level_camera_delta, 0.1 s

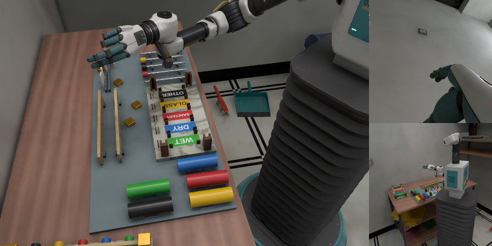R -229 474 671, -95 22 -24, 12 -46 -88, 96, tips 15 -12 123, 23 106 124, 6 106 125, -10 41 66, -21 39 60. Base. Camera 1621, -1 73 68, 100 1 0

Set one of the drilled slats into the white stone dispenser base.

R470538536471525467500t500500500i499500500m499500500r500500500l501499501 B500500500
